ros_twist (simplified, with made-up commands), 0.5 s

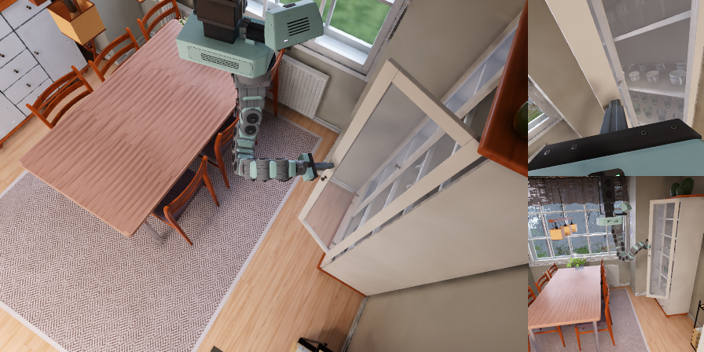R 535 -161 534, 82 49 -29, 49 -87 -9, 0. Base. Camera 348 -871 1763, -6 42 -91, 96 29 7

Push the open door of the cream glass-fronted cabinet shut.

twist: {linear: {x: 0.151, y: 0.140, z: 0.000}, angular: {x: 0.04, y: 0.09, z: 0.10}}
gripper: {position: 0.000}
cmd_vel: {linear: {x: 0.000, y: 0.000}, angular: {z: 0.000}}
